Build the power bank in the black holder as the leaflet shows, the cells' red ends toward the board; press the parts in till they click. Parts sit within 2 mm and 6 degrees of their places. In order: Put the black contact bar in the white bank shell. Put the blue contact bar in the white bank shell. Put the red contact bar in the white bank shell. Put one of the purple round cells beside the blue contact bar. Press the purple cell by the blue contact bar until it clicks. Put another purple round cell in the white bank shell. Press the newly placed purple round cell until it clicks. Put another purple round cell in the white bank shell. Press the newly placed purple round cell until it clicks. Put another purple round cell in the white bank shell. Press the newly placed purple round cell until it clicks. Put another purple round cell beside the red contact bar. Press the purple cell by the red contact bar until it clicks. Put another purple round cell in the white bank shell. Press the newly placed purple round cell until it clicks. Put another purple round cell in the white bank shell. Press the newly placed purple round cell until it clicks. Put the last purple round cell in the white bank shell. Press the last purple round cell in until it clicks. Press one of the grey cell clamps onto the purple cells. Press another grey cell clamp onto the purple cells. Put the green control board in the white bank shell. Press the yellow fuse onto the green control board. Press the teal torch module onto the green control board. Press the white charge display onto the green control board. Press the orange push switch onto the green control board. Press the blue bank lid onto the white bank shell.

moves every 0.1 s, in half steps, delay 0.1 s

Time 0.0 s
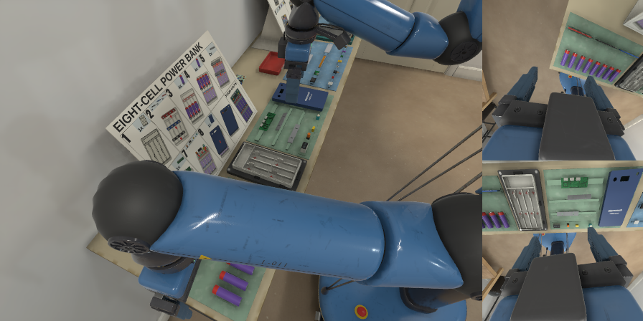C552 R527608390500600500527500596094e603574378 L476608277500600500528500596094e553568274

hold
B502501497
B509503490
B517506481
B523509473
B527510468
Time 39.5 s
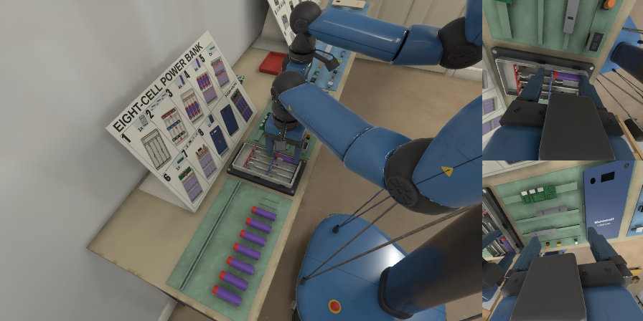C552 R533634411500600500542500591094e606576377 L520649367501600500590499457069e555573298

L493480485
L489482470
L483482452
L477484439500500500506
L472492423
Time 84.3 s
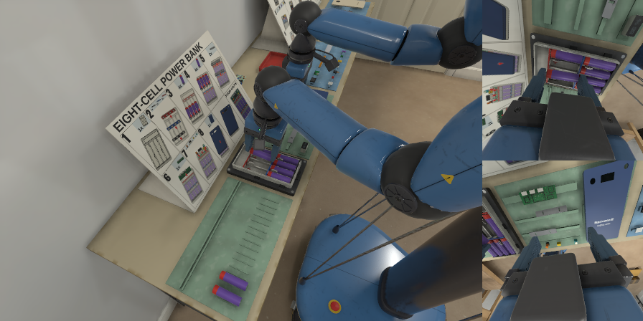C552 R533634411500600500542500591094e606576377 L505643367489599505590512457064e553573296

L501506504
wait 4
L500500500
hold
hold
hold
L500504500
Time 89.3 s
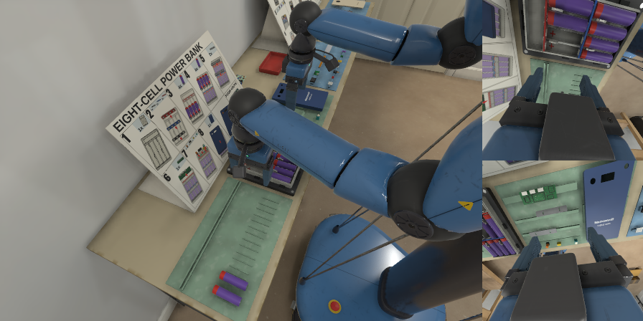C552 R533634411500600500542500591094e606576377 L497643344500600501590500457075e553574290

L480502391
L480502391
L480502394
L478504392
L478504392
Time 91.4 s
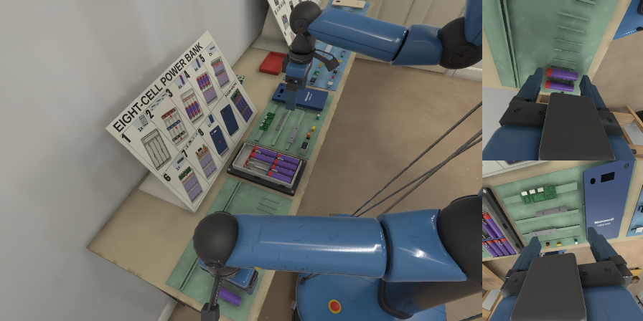C552 R533634411500600500542500591094e606576377 L486652286500600500591500458075e564576278

L500502500
L500500500500500500460
L500500500500500500460
L500500500500500500460
hold
L500498500
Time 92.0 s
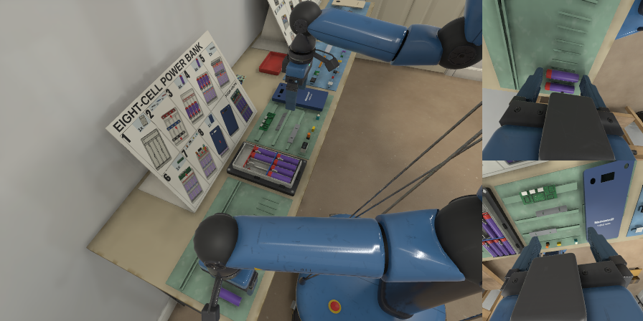C552 R533634411500600500542500591094e606576377 L486653286500600500591500458075e564576278

L500498500500500500460
L500500500500500500490
L500500500500500500490
L500498500500500500490
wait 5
L502484499
L501468502
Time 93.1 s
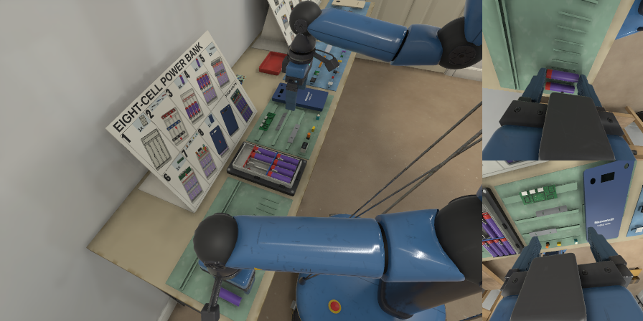C552 R533634411500600500542500591094e606576377 L486653286500600500591500458064e564576278

L504466515
L508468532
L511468550501500502500
L512470564502500503500
L516480582502500503500
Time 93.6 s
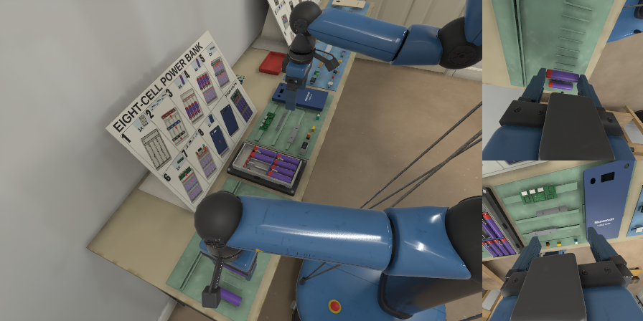C552 R533634411500600500542500591094e606576377 L487644293499600500591501458064e566576277

L520492594502500503500
L522500599502500503500
L521500601504500505500
L518500600504500505500
L520500599504500505500
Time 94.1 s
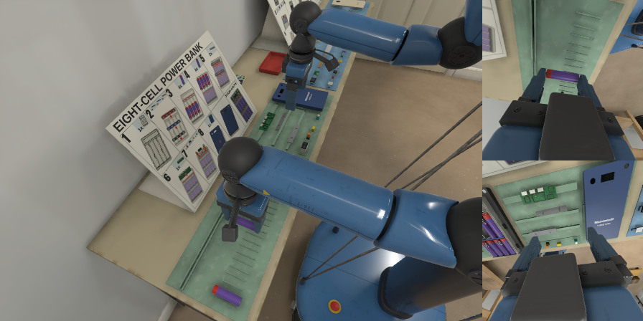C552 R533634411500600500542500591094e606576377 L493641318495600501591505458064e565576277

L521500601
L521498601504502502500
L521498601504502505500
L521500598
L517502586502500503500
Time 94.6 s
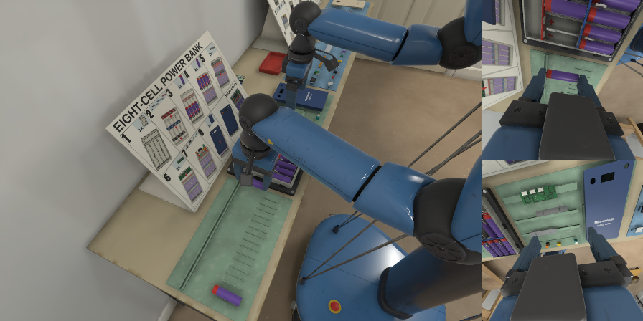C552 R533634411500600500542500591094e606576377 L499641345491600504590510458064e558576285

L513504568
L511506550503500500500
L507506535
L504506518501500502500
L501506504
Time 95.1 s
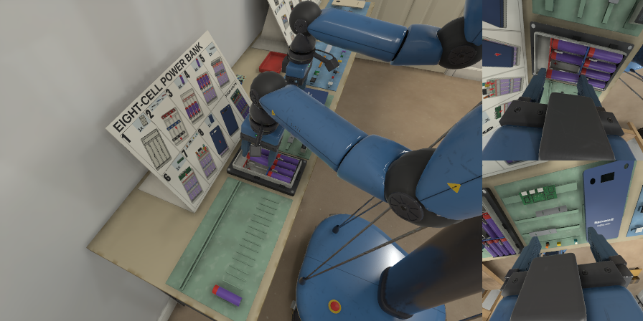C552 R533634411500600500542500591094e606576377 L503643363490599505590511458064e554574294

hold
L500500500
hold
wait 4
L502502499
L500506497
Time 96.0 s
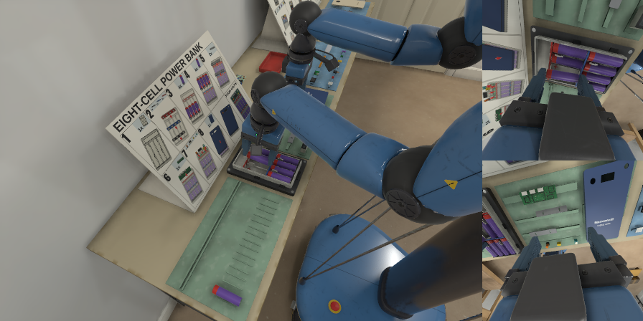C552 R533634411500600500542500591094e606576377 L503644363489599505590512458064e554574295

L500510497
L502508499
L504504499
L504504499
L502508499499500496500
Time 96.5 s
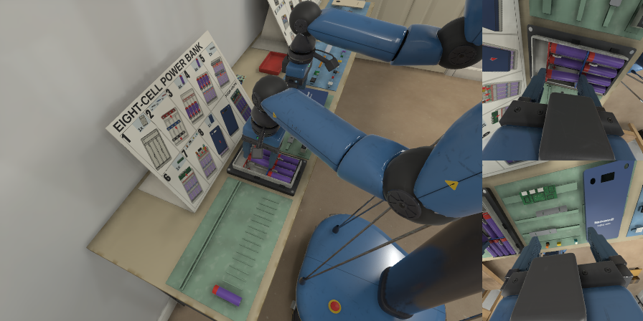C552 R533634411500600500542500591094e606576377 L503646363489599505590512458064e554574295

L498510501497500492500
L498510501494500489500
L496508501494500487500
L497506500494500487500
hold
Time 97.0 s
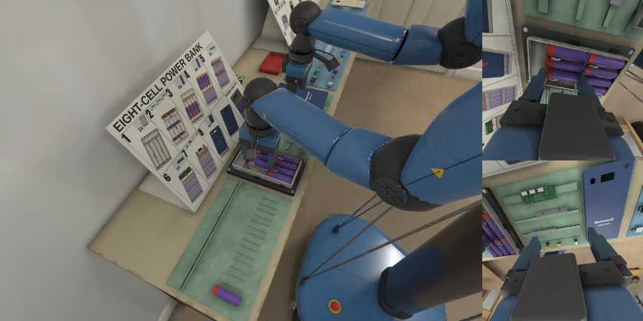C552 R533634411500600500542500591094e606576377 L503649363498600501590502457064e550572298

L500500500
hold
hold
L500500500500500500514
L500500500500500500505
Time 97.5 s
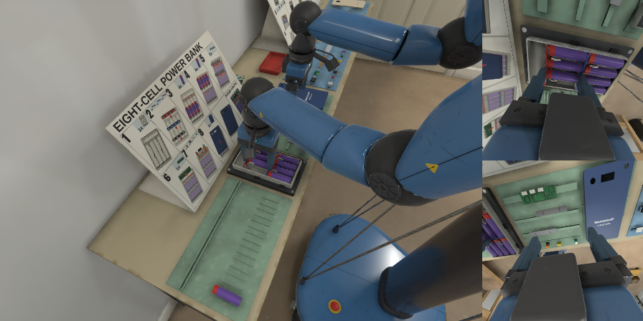C552 R533634411500600500542500591094e606576377 L503649363500600500590500457064e549572300

hold
hold
hold
L502496499
L496494501
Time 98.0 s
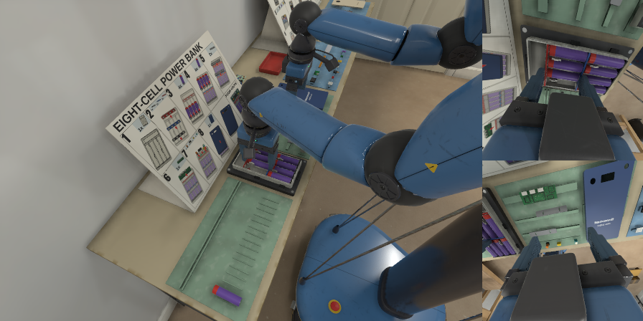C552 R533634411500600500542500591094e606576377 L503649363500600500590500457069e549572300

L485496507
L482502509
L489506506
L497508502
L500506500
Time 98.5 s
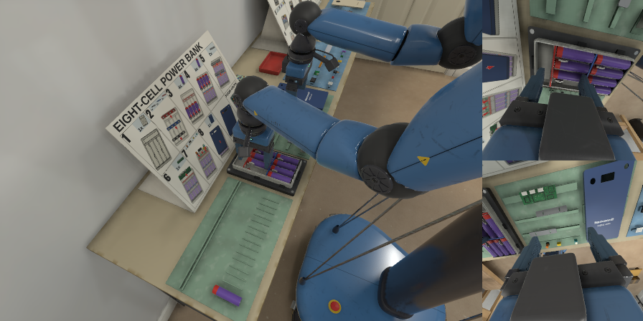C552 R533634411500600500542500591094e606576377 L500649364500600500590500457069e547571302

hold
hold
hold
L499496498
L498488497
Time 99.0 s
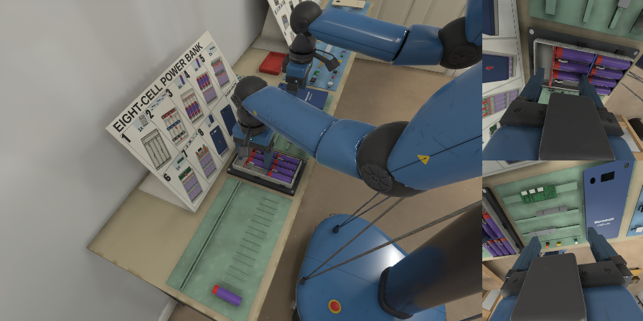C552 R533634411500600500542500591094e606576377 L500649364501600500590499457069e546570303

L496482485
L495480468
L492480451
L489482437500500500506
L485490423
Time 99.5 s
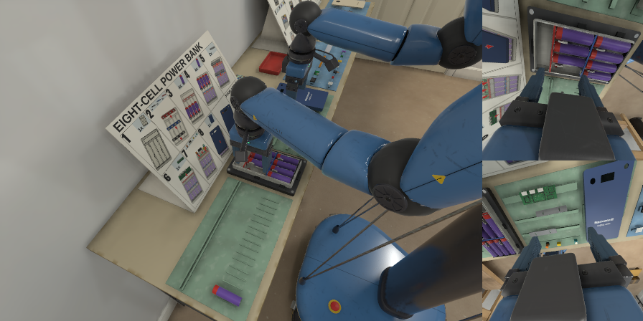C552 R533634411500600500542500591094e606576377 L498644356500600500590500457069e549573297

L482500410
L480502404
L480502404
L482502402
L483502404
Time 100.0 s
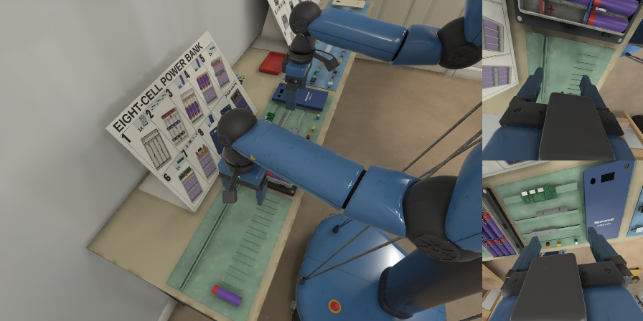C552 R533634411500600500542500591094e606576377 L493644331500600501590500457075e556575284

L480502404
L480502404
L480504404
L480504404
L480502404
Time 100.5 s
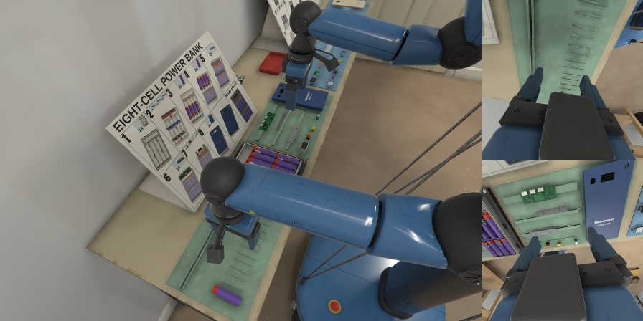C552 R533634411500600500542500591094e606576377 L488644304500600501590500457075e562576278

L480502406
L481506418
L485510433
L489510450
L491510466
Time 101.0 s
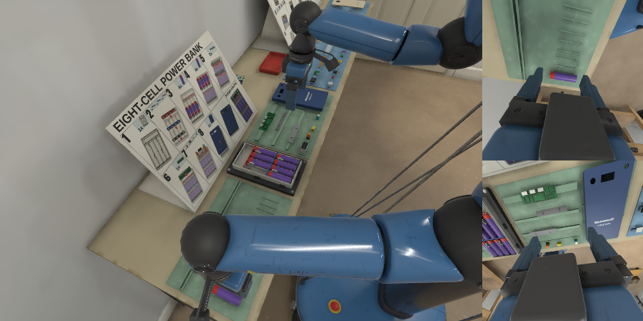C552 R533634411500600500542500591094e606576377 L483646282500600501590500457075e562576278

L494510482
L498510494
hold
L501500502
L501500502500498500500
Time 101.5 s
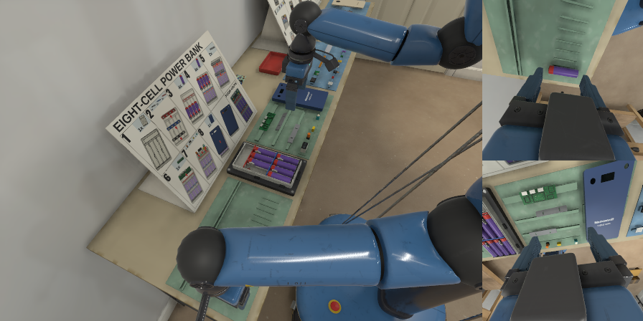C552 R533634411500600500542500591094e606576377 L482648279500600500590500457075e561576277

hold
hold
L502510499
L503522498
L503522498500498500500
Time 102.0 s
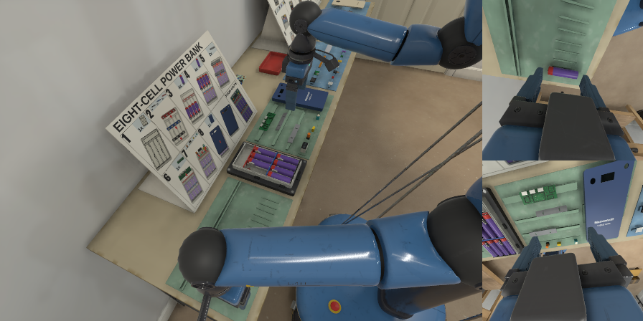C552 R533634411500600500542500591094e606576377 L482650279500600500591500458075e561576277

L502514499
L500506500
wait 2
L500500500500500500460
L500500500500500500460
L500500500500500500460
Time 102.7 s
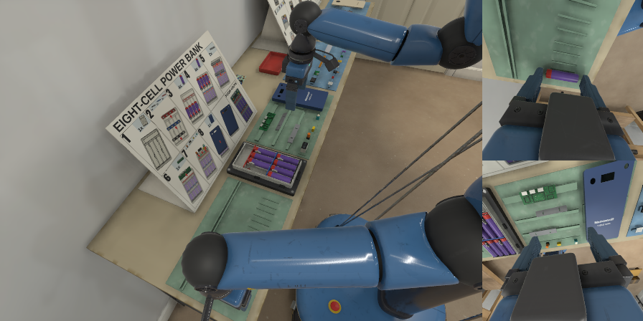C552 R533634411500600500542500591094e606576377 L483653279500600500591500459075e561576277

L500500500500500500460
L500500500500500500490
L500500500500500500490
L500500500500500500490
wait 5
L500484500
L502468503
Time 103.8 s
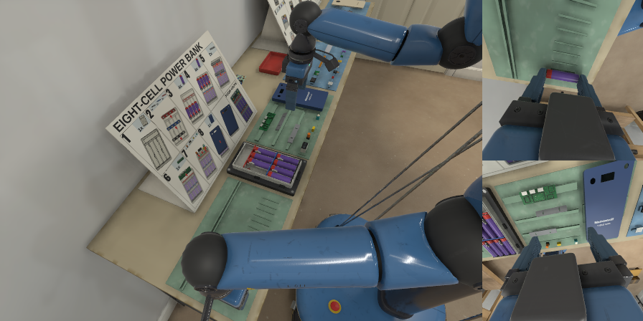C552 R533634411500600500542500591094e606576377 L483652279500600500591500459064e560576277

L505464516
L508468532501500502500
L511468550
L514470566501502502500
L517482583502502503500
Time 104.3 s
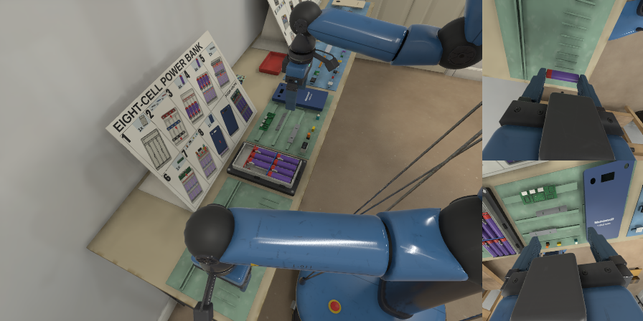C552 R533634411500600500542500591094e606576377 L485643287499600500591501459064e564576278

L521494598504500505500
L522498602504500505500
L522498602
L523500604502500503500
L521500604504500505500
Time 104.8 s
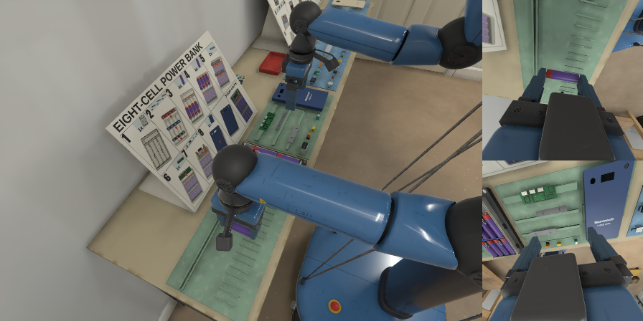C552 R533634411500600500542500591094e606576377 L491642314495600502591505458064e565576277

L521500604504502505500
L521498604504502505500
L523498604
L522500602504500502500
L518502588502500503500
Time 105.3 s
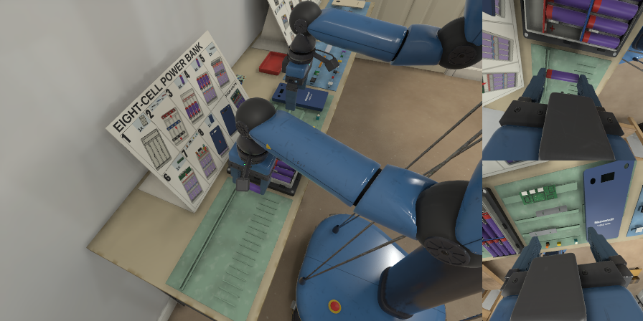C552 R533634411500600500542500591094e606576377 L497642343491600504590509458064e559576283

L515504570502500503500
L511506553
L507506538
L502506519501500502500
L501506504
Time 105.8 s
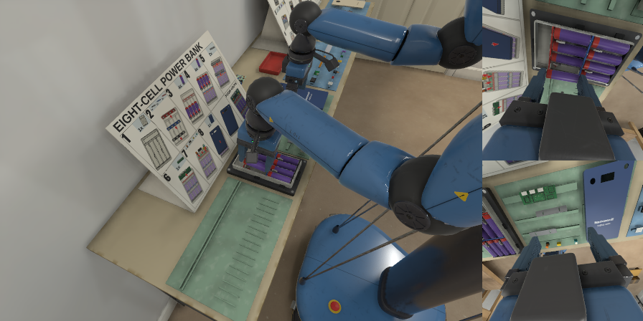C552 R533634411500600500542500591094e606576377 L500643358489599505590512458064e555574292

hold
hold
L500500500
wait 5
L500502500
L500506500
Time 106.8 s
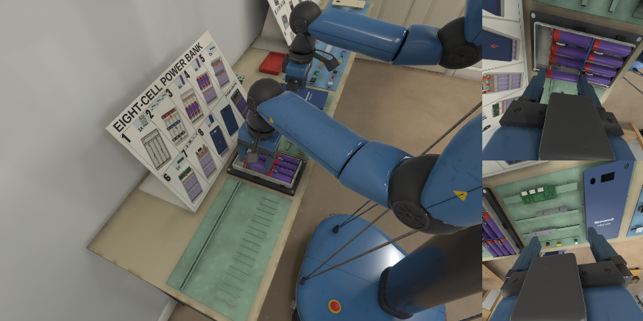C552 R533634411500600500542500591094e606576377 L500644358489599505590512458064e554574292

L502508499
L503508498
L503504498
L504504499500500497500
L503508500499500496500
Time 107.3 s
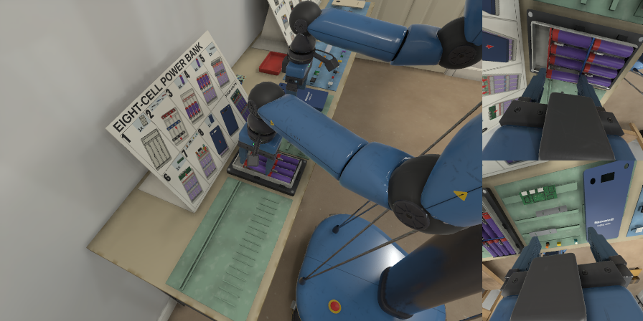C552 R533634411500600500542500591094e606576377 L501646358489599505590512458064e555574292

L498510501497500492500
L497510500494500489500
L496508501493500485500
L498506501494500487500
hold
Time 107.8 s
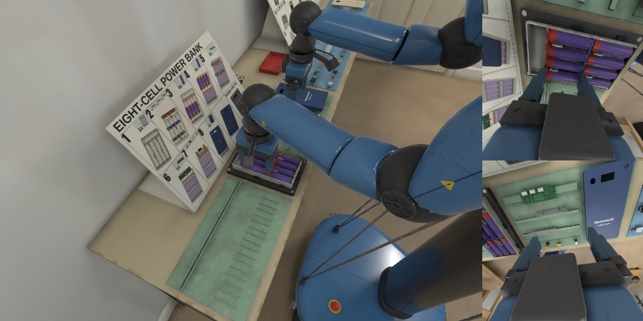C552 R533634411500600500542500591094e606576377 L501649358498600501590503458064e551573296

hold
hold
hold
hold
L500500500500500500514
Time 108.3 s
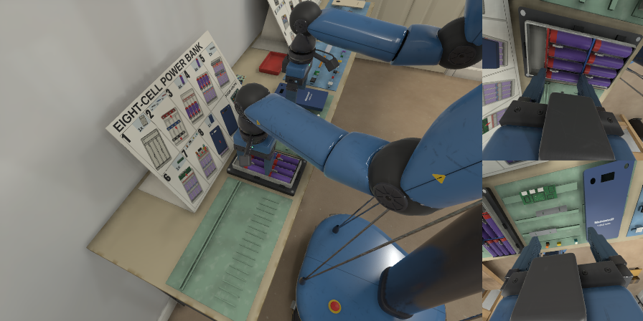C552 R533634411500600500542500591094e606576377 L501649358500600500591500458064e549573297

L500500500500500500505
hold
hold
hold
hold
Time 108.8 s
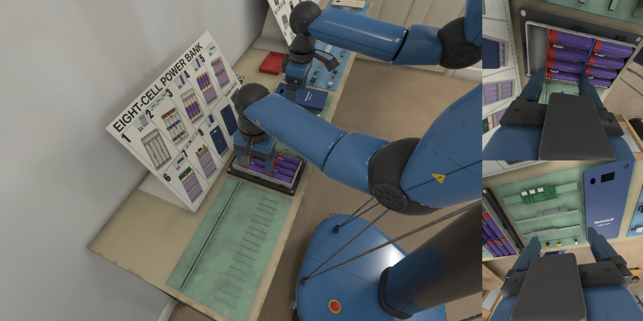C552 R533634411500600500542500591094e606576377 L501649358500600500591500458069e549573297

L500498500
L500496500
L494494502
L483496508
L482502509
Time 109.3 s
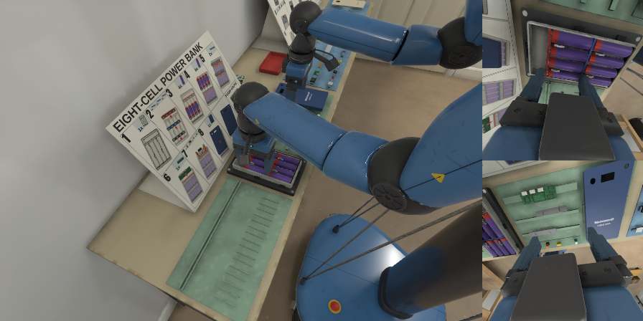C552 R533634411500600500542500591094e606576377 L500648359500600500591500458069e549572297

L490508503
L497508500
L500506500
hold
hold
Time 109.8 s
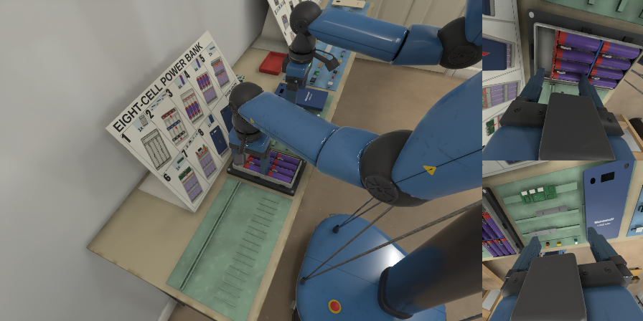C552 R533634411500600500542500591094e606576377 L498649360501600500590499457069e547571300

hold
R499508488 L500494500
R497518474 L500484497
R497526461 L499474486
R497532451 L498468471
